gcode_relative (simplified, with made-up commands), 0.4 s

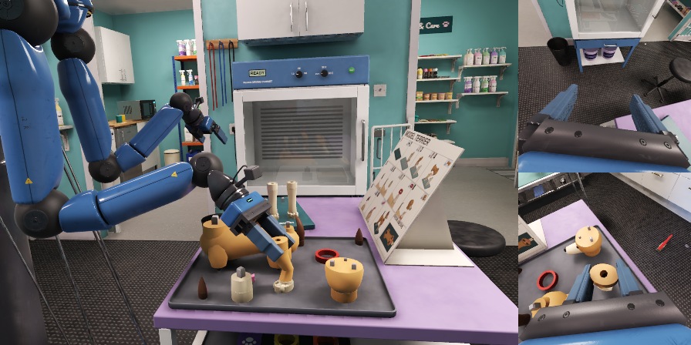R 495 -355 99, 54 -55 -64, -72 -70 0, 42. L 491 404 228, 53 55 -65, 72 -69 0, 94. Base. Camera 286 -963 393, 26 94 -22, 96 -28 -4

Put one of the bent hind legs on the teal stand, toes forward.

T1 G91 G1 X5.7 Y5.3 Z49.8 A0.0 B0.0 C0.5 S31.8
